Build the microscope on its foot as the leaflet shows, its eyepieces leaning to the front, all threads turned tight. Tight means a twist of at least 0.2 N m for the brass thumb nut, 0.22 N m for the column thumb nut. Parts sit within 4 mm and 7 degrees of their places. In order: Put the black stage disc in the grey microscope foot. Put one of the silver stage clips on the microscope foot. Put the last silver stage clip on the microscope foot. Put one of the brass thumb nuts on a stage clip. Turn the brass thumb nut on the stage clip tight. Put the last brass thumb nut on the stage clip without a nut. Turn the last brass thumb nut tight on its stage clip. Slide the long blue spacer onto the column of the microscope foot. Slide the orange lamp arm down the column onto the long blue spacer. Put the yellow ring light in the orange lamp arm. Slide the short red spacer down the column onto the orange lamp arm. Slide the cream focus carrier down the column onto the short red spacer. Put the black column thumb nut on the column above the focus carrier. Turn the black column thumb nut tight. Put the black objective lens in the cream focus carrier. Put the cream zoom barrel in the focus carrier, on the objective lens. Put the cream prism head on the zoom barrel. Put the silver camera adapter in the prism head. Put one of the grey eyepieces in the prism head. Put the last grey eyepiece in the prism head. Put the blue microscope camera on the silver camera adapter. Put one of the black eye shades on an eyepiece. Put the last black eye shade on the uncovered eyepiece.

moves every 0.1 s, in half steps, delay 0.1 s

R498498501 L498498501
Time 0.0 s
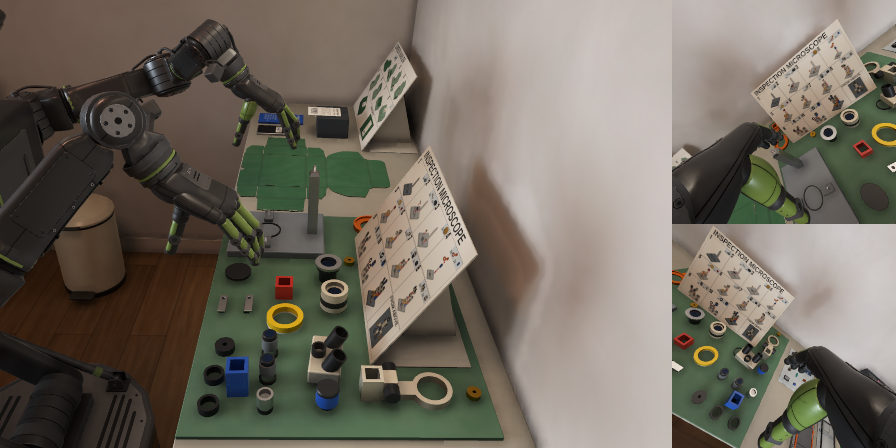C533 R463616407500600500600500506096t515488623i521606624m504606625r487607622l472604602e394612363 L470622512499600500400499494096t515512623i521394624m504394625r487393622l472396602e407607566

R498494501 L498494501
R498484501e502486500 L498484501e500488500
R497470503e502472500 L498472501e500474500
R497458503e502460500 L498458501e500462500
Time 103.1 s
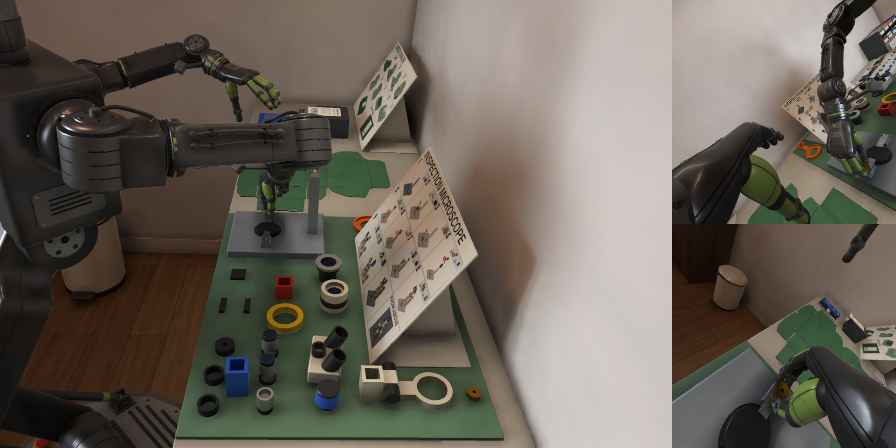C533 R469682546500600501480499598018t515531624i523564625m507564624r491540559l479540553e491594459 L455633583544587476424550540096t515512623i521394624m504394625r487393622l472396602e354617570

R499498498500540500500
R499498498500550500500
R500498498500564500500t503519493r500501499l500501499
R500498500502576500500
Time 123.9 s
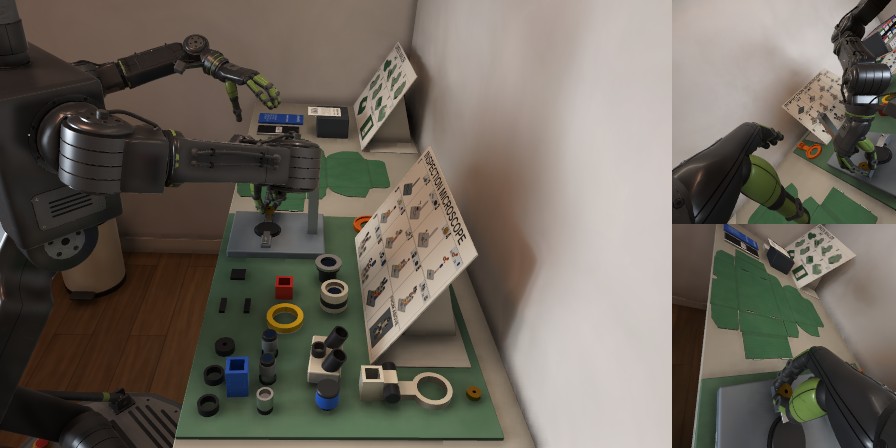C533 R467682547499600502564499577010t514536623i523555624m507568626r490540560l479539554e487610462 L455633583544587476424550540096t515512623i521394624m504394625r487393622l472396602e354617570

R506496493498528500500t504527488i498490496m498479491r500501497l500501498
R506498493498528500500
R506498493500528500500
R506496491500528498500t506527488i499492497m499478490r499501498l500501499e485502519
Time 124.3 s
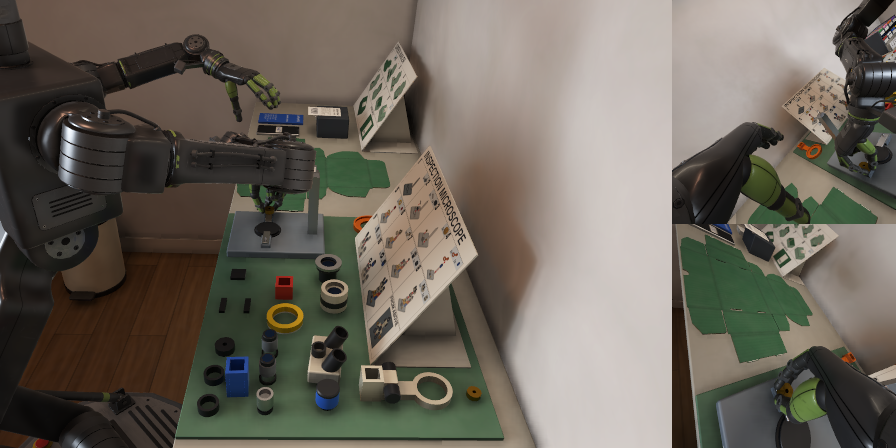C533 R466682547499600502578500563010t512537623i523553624m505569626r490541558l479540552e484612465 L455633583544587476424550540096t515512623i521394624m504394625r487393622l472396602e354617570

R506496491498528500500
R506498491498522500500
R506498491498516500500t508527487i498494497m500476489r500502499l500501499
R506498491498512500500
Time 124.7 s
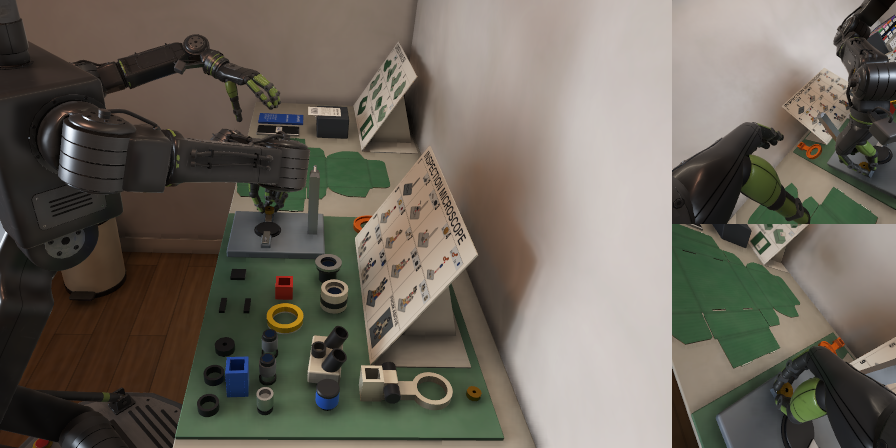C533 R466682547499600502585500552009t512537623i523551623m505570626r490542556l478541552e482613468 L455633583544587476424550540096t515512623i521394624m504394625r487393622l472396602e354617570

R506498491498512500500i499498499
R507498489498512500500
R507498487498512500500t499519491i499498499m498474487
R507498487498516500500
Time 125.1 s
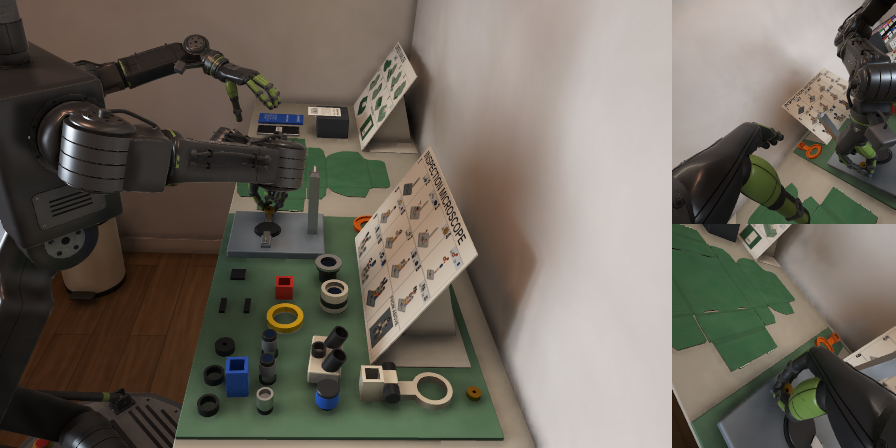C533 R466682547499600502589500545002t520543621i523549622m507570626r490543556l478542551e480613469 L455633583544587476424550540096t515512623i521394624m504394625r487393622l472396602e354617570

R507498487498524500500t497517492i499499500
R505498487498520500500
Rt497518492i500501501
hold
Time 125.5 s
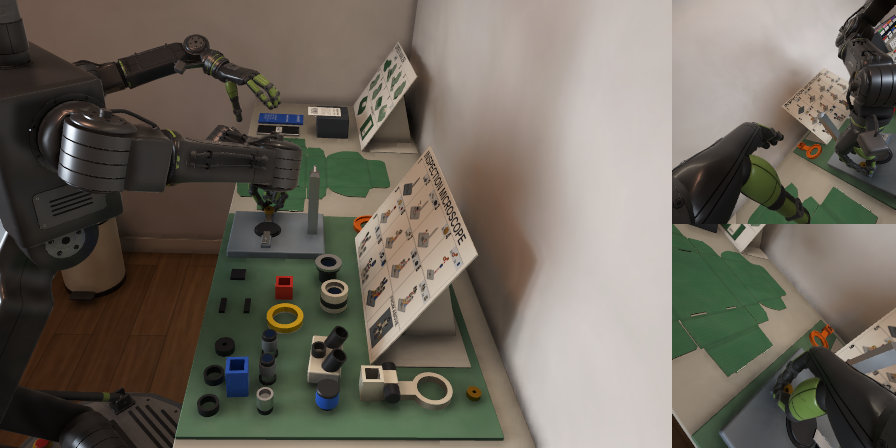C533 R466682548500600502593500536002t519542622i522548622m508570626r490543556l478542551e478614471 L456633583544587476424550540096t515512623i521394624m504394625r487393622l472396602e354617570

hold
R499496496500500500500t496519491i501503501
hold
Rt498519491i499496497m497476489
hold
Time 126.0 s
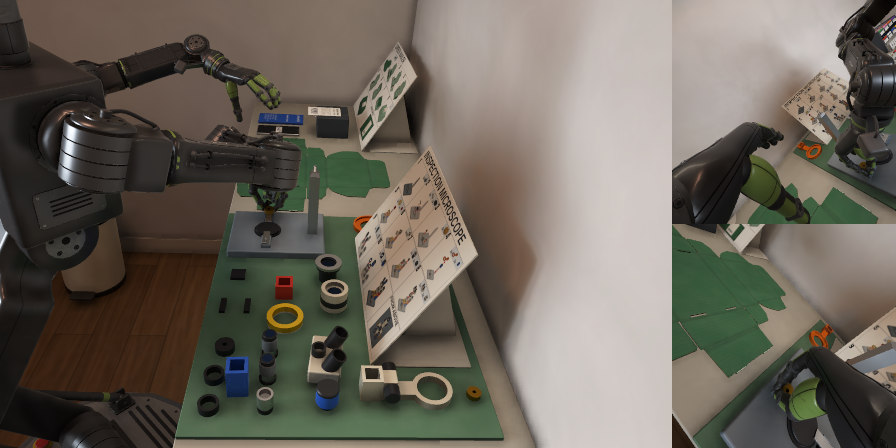C533 R466682548500600503593499536003t517542622i523550623m507570626r490543556l478542551e478614471 L456633583544587476424550541096t515512623i521394624m504394625r487393622l472396602e354617570

R499498498500500500500
R499498496
Ri499493497m500475488
Rt500519491
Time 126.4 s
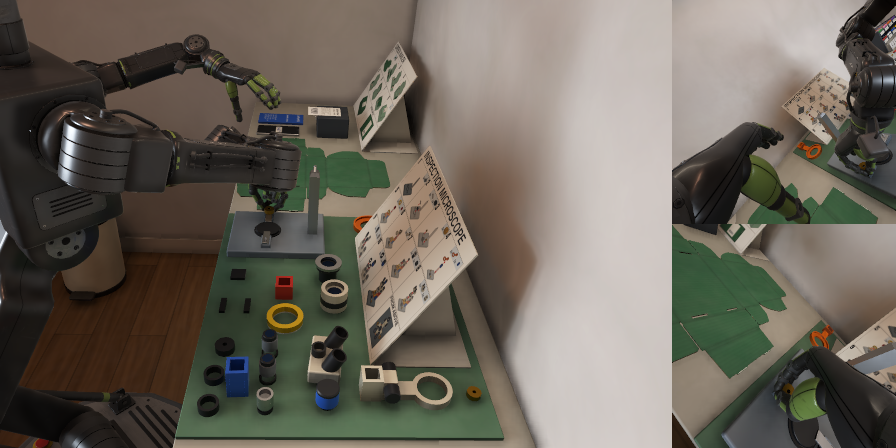C533 R466682548500600503593499536004t516542622i522550622m505570626r490543556l478542551e478615471 L456633583544587476424550541096t515512623i521394624m504394625r487393622l472396602e354617570

Rt500518491i499494497
Rt499519491
R499498498500500500500
Rt500519491
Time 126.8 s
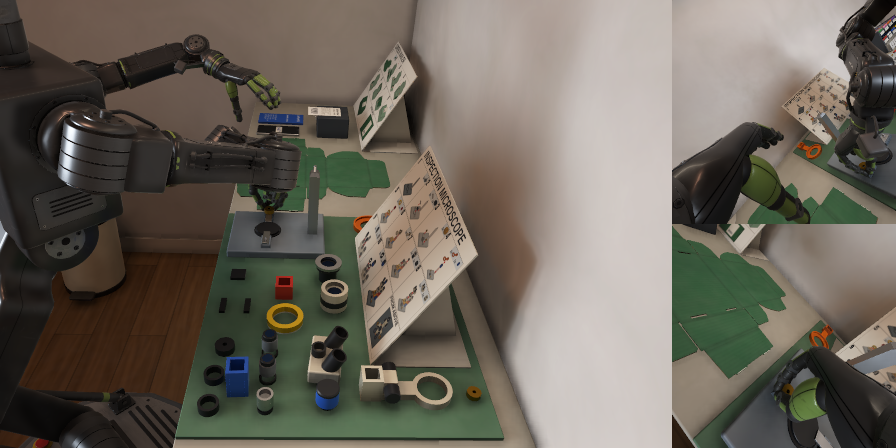C533 R466682549500600503593499536003t515541622i522550622m509568625r490543556l478542551e478615471 L456633583544587476424550540096t515512623i521394624m504394625r487393622l472396602e354617570

R499498496
Ri499495498
Rt500515493i500497499m497481492
Rt499505498i500500499m498492498
Rt499497500i501503500m500501500
Rt499495500i501505501m501503500
Rt499494500i501506501m501504499
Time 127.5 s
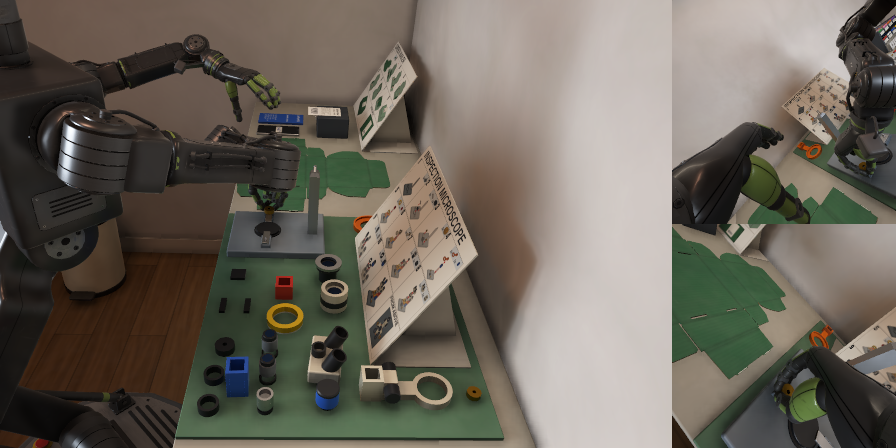C533 R466682548500600503593499536010t515537622i524553622m509571626r490543556l478542551e478615471 L455633583544587476424550541096t515512623i521394624m504394625r487393622l472396602e354617570

Rt500486501i501513502m499507499r500499502l500499501
Ri500513502m498506499r500498506l501498505
Rt500491501i500511502m498501500r500498504l500499504
R500496498500498500500t500496501i500506501m498495500r500497504l500499503
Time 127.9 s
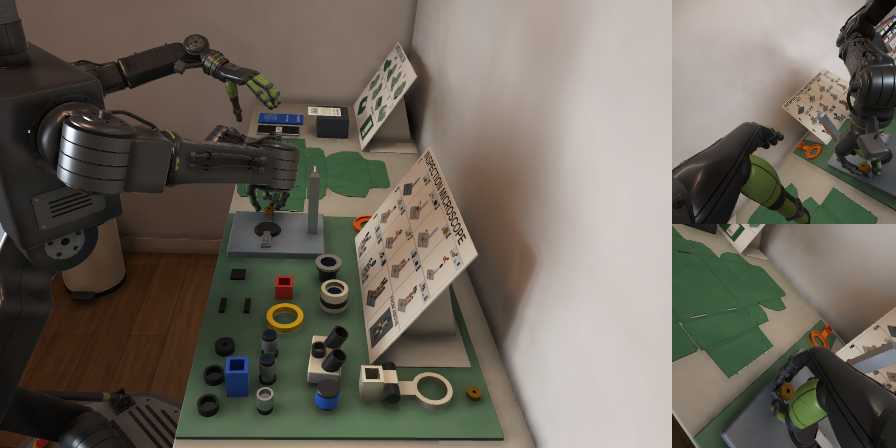C533 R466682548500600503593499536032t515525623i524567625m507576625r490541560l478540555e478615471 L455633583544587476424550540096t515512623i521394624m504394625r487393622l472396602e354617570

R502498490498490500500i500503501m499493500r500499505l501498503
R506498483498480500500t500500501l501498503
R506498485498482501500
Rr500500502l500500502
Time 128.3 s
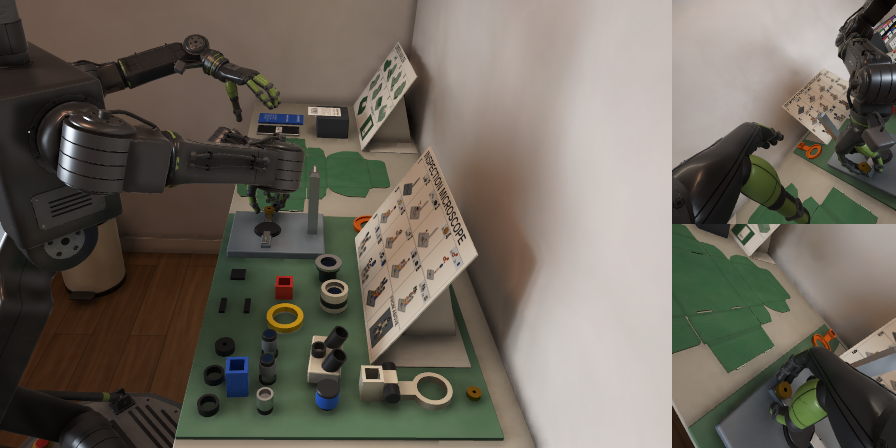C533 R467682546499600501589500546032t515524624i524569625m507571625r490540565l479538558e481614468 L456633583544587476424550541096t515512623i521394624m504394625r487393622l472396602e354617570

Rm499497500r500500501
Rl500501501
Rt500505500i500495500m500499500
R499498498500502500500
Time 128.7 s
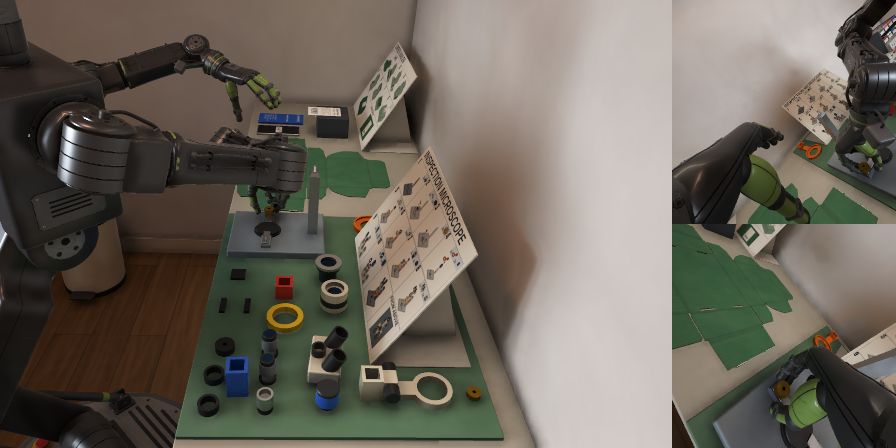C533 R467682546499600501589500546028t515526624i524567626m506571626r490540566l478539559e481614468 L455633583544587476424550540096t515512623i521394624m504394625r487393622l472396602e354617570

R500500498500506500500t500505500i500494500m500500499
Rt500505500i499500500
Rt500504500
R499498498500510500500t500504500
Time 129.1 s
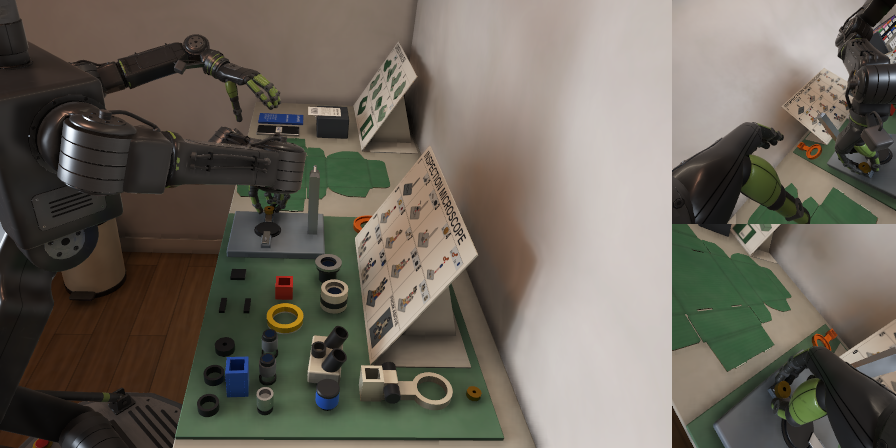C533 R467682546499600501590500543022t515532624i523567626m506571625r490540566l478539559e480614469 L455633583544587476424550540096t515512623i521394624m504394625r487393622l472396602e354617570

R500498498500520500500t500504500m500500501
R501498496500526500500t500504500
R501496496500526500500t500504500
R501498496500526498500t501504499i500495499m500497499
